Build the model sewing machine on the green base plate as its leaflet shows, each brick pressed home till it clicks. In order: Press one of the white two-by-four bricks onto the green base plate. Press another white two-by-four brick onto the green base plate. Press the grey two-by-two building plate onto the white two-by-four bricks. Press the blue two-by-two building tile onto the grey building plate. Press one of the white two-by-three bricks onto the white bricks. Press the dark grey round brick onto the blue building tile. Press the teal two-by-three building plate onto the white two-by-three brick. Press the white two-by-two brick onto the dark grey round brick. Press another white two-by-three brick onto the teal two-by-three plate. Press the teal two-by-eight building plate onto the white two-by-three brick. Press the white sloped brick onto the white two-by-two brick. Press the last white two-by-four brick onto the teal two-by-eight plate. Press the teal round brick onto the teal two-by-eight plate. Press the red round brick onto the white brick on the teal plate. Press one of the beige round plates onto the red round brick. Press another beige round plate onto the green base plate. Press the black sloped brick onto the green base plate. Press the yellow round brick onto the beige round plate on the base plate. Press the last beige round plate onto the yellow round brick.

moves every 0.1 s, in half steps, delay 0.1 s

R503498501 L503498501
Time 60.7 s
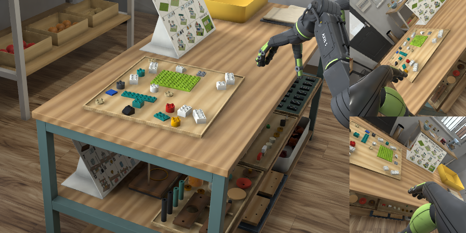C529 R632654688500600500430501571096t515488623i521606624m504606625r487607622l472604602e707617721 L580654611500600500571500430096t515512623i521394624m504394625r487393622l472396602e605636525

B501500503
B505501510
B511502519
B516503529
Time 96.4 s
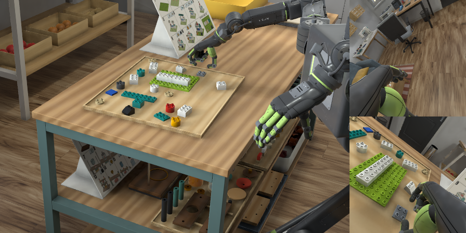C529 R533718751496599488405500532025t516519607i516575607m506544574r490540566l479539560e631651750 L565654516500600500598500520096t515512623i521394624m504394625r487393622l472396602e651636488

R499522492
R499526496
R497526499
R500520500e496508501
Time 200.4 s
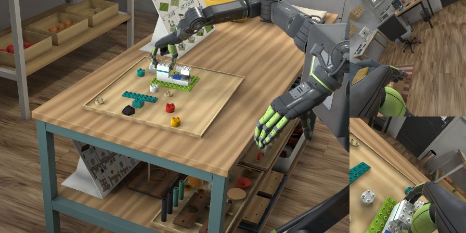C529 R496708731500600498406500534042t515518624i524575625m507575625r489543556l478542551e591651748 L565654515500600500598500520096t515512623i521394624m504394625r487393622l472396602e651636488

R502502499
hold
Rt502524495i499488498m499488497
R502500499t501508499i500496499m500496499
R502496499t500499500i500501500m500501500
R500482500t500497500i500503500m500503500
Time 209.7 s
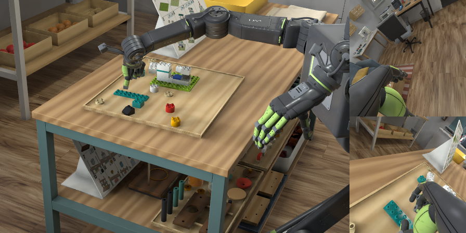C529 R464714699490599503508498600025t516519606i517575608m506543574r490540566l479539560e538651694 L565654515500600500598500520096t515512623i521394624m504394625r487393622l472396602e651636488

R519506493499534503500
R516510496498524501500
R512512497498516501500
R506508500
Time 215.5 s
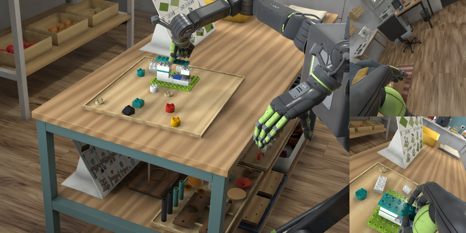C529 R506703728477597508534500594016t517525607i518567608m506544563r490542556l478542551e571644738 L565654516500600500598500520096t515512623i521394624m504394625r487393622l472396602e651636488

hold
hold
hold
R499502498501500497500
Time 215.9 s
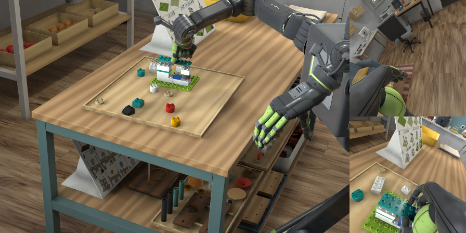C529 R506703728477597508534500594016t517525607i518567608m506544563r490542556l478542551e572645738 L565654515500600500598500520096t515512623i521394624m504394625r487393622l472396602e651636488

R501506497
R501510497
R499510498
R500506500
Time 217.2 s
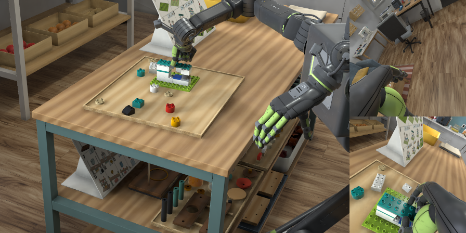C529 R506706728477597508535501594016t517525607i518568608m506544563r490542556l478542551e571645738 L565654515500600500598500520096t515512623i521394624m504394625r487393622l472396602e651636488

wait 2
Rt500503499i500496499r500501500
Rt500501500i500499500r500501500
Rt500499500i500501500r500499500
Rt500496500i500503500r500499500
Rt499494501i499505500
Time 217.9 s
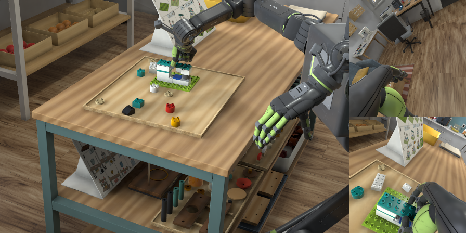C529 R506707727477597508534501594016t517525606i518568608m506544563r490542556l478542551e571646738 L565654515500600500598500520096t515512623i521394624m504394625r487393622l472396602e651636488

Rt499493500i499507500m500499505r500499504l501498502
Rt499497500i499505500m500500506l501498505
R500498500m500501507r500499507l500499504
R500494500m500500506l500499506
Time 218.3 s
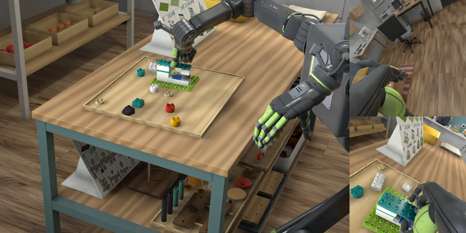C529 R506707728477597508535501594026t516519607i516575608m506544569r490541561l478540554e571646738 L565654515500600500598500520096t515512623i521394624m504394625r487393622l472396602e651636488

R500480500m500499505r500500504
R504468500r500500502l501500504
R528476506r500500502
R551492510m500500501
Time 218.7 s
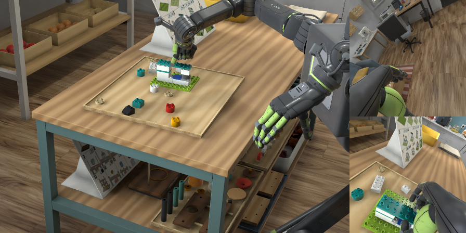C529 R508703728477597508534501594026t516519607i516575608m506543574r490541565l479539559e574645740 L565654515500600500598500520096t515512623i521394624m504394625r487393622l472396602e651636488

R561500513
R558502512
R534508506
R511516500
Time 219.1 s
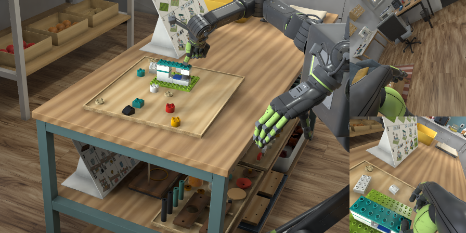C529 R519704730476597508534501594026t516519607i516575608m506543574r490541566l479539560e582648744 L565654516500600500598500520096t515512623i521394624m504394625r487393622l472396602e651636488

R499524498
R499528498
R500526500t500498501
R499526503503500497500
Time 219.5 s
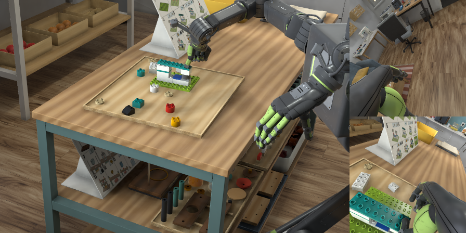C529 R520706729475597507534502594022t518522605i516575608m506543574r490541566l479539560e583649745 L565654515500600500598500520096t515512623i521394624m504394625r487393622l472396602e651636488

R500524504512502491500t498496502
R499516503519506488500t498495503e462488480
R499498503516506492500t497494503e473482485
R492480507t497493503
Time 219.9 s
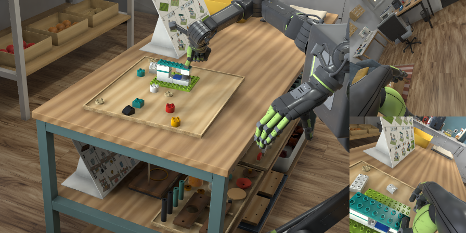C529 R520706729479597516536493593022t518522605i516575608m506543574r490541566l479539560e579647743 L565654515500600500598500520096t515512623i521394624m504394625r487393622l472396602e651636488

R459480520497498499500t497494502
R424488530490496502500t500499500
R409496536489496504500t501502499
R412500534490496506500t501503499
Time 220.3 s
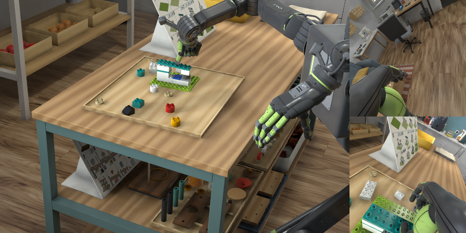C529 R506703735479597511535497594028t516517607i516575608m506543574r490541566l479539560e573645739 L565654516500600500598500520096t515512623i521394624m504394625r487393622l472396602e651636488

R445508519
R482516503
R499524498
R502532499500500500500t501500500
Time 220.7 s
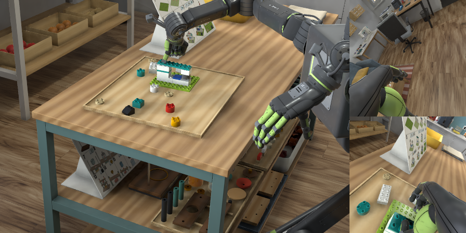C529 R499705737477597508534501594025t516519606i516575608m506543574r490541566l479539560e570644737 L565654515500600500598500520096t515512623i521394624m504394625r487393622l472396602e651636488

R501536502
R500532504
R500528504512504493500t499497502
R500520504522506489500
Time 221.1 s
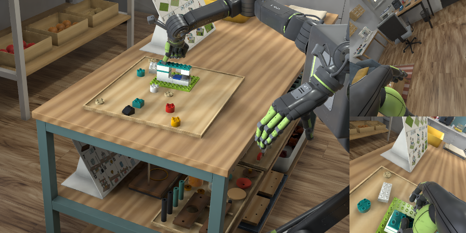C529 R499706736476597510535499594023t519521605i516575608m506543574r490541566l479539560e569645736 L566654515500600500598500520096t515512623i521394624m504394625r487393622l472396602e651636488

R498498505517504489500t498496502
R501474502508502493500t497496502
R512458487494498500500t497497502
R526452473483496507500t499500500
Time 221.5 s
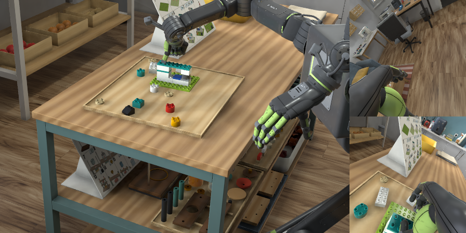C529 R500701736479597513535495593027t516517607i516575608m506543574r490541566l479539560e569644736 L564654516501600500598499520096t515512623i521394624m504394625r487393622l472396602e651636488

R524460478487498505500t500501499
R510474492
R500488500
hold
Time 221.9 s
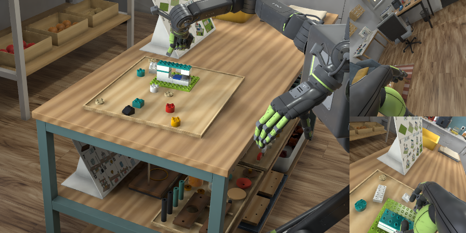C529 R503696733477597507534501594026t516518606i516575608m506543574r490541566l479539560e572643738 L565654515500600500598500520096t515512623i521394624m504394625r487393622l472396602e651636488

hold
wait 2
Rt501499504i500503506m500500504
Rt503492512i501512514m499502520
Rt499482517i503523516m499522542
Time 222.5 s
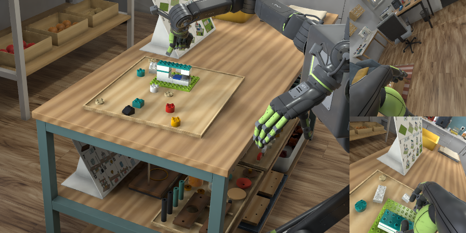C529 R503696733477597508534501594028t517518609i516578612m506543577r490541566l479539560e572643738 L565654515500600500598500520096t515512623i521394624m504394625r487393622l472396602e651636488

Rt497474512i505524509m500555544
Rt498479505i505513503m501554529
Ri505503501m501540509
Rt500495499i503502500m501518500
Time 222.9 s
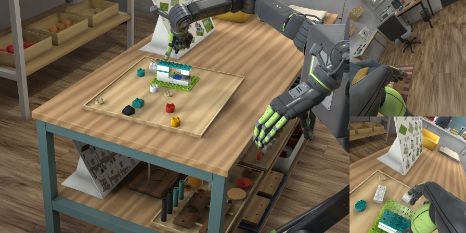C529 R503696733477597508534501594088t515493624i521603624m506589625r490541566l479539560e572643738 L565654515500600500598500520096t515512623i521394624m504394625r487393622l472396602e651636488

Ri502503499
hold
Rt500499500i500503499
hold
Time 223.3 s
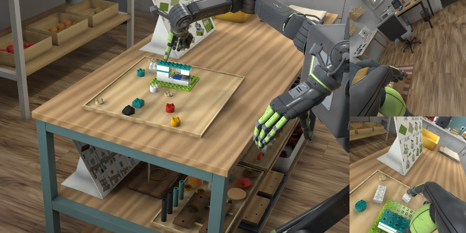C529 R503696733477597508534501594096t515488623i524603625m506606625r490541566l479539560e572643738 L565654515500600500598500520096t515512623i521394624m504394625r487393622l472396602e651636488

hold
hold
R503490507500492500500t500509501i500490501m500491500
R509484518499484498500t500512501i500488501m500488500
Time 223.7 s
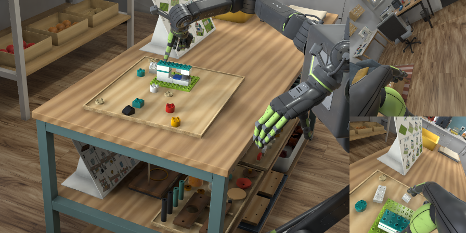C529 R503696733477597508534501594096t515488623i524606624m506606625r490541566l479539560e572643738 L565654515500600500598500520096t515512623i521394624m504394625r487393622l472396602e651636488

R512492525500476496500t500513501i500487500m500488500
R513504527500468494500t500512500i500489500m500488500
R512510525500466494500t500513500i500488500m500488500
R509510524500466494500t500513500i500488500m500488500
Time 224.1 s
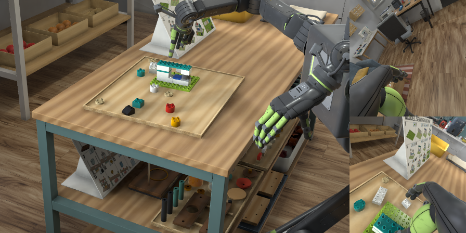C529 R505695737479598503517500599074t515502624i523590625m506592625r490541566l479539560e579645743 L565654515500600500598500520096t515512623i521394624m504394625r487393622l472396602e651636488

R509510522500466494500t500512500i500489500m500488500
R508510520500464494500t500503500i500499500m500498500
R508512520502464493500t501513498i500494499m500494498r500500498l500500498
R508512520502466495500t500502500i500498500m500496500r500500501l500499500
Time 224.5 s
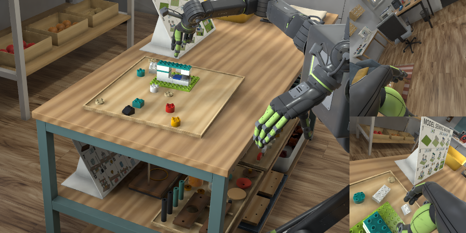C529 R507697742484599498490501599047t515516624i523577626m506578625r490541566l479539560e588649747 L565654516500600500598500520096t515512623i521394624m504394625r487393622l472396602e651636488

R509512518502466495500t500503500i500497500m500497500r500500501
R509510518502466495500t500512498i499492499m500492499r500500499l500500499
R507510519502466495500t499499500i501500500m500499500r500500501l500501500
R507512519504464494500i500502500r500500501
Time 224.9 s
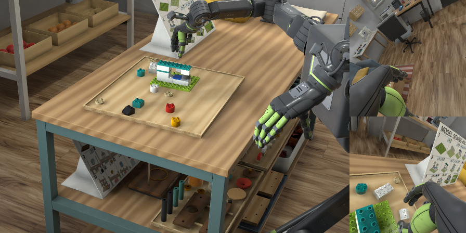C529 R509700747490599496464500593036t515523624i523573625m506574625r490540566l478539559e596653749 L565654516500600500598500520096t515512623i521394624m504394625r487393622l472396602e651636488

R507514519504464494500r500500501l501500501
R507514519504466494500
R509514518504466494500m500501500
R509516518505466496500e529518502
